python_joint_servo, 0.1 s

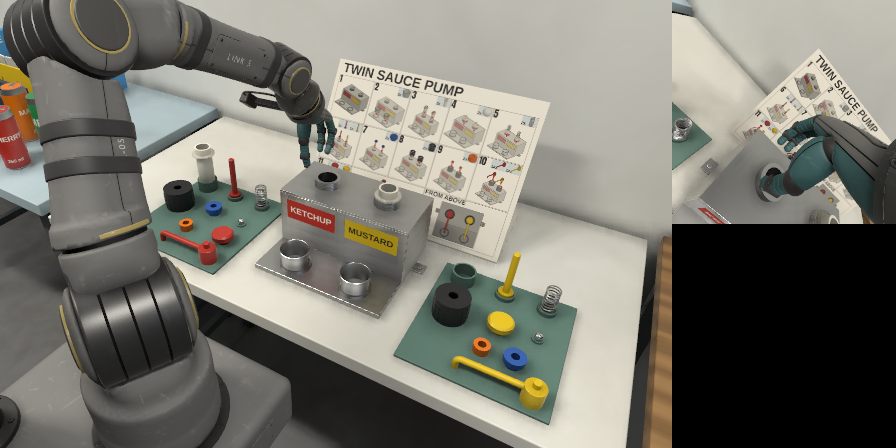R joints -60 29 -59 104 39 26 -17, 551 96 167, 0 0 -100, 100 0 0, 46, tips 13 10 104, 20 68 105, 5 69 105. Torso joints 536. Base. Camera -136 -322 616, 70 38 -60, 49 -87 2
arm.servo_j([-1.054, 0.512, -1.022, 1.819, 0.684, 0.457, -0.294])
arm.gripper.move(0.046)
arm.move_thumb(0.013, 0.010, 0.104)
arm.move_index(0.020, 0.068, 0.105)
arm.move_middle(0.005, 0.069, 0.105)
torso.move(0.536)
base.move(0.000, 0.000, 0.000)

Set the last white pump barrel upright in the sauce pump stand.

arm.servo_j([-1.191, 0.638, -1.064, 1.729, 0.682, 0.499, -0.105])
arm.move_index(0.020, 0.069, 0.105)
arm.move_middle(0.005, 0.068, 0.105)
